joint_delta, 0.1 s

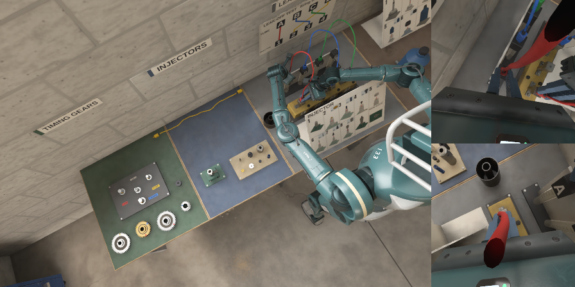R joints 73 18 -86 77 82 -57 -21, 532 32 146, 15 46 -87, 97 -24 4, 14. L joints 79 9 -80 35 102 -65 -56, 661 45 194, 17 -50 -85, -96 -27 -3, 14. Torso joints 494. Base. Camera 85 547 1535, 31 -1 -95, -46 -88 -14

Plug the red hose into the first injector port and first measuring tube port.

R488479490462504496484486 L489454497415501489459486 T497 B500500500
